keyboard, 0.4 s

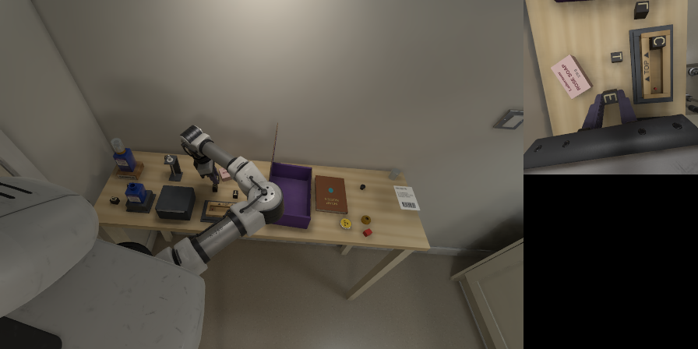R -137 834 653, 26 97 2, 7 0 -100, 25. Base. Camera 927, 4 78 63, 100 -6 0

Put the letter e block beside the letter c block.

> d45 f2 s75 e5 x25
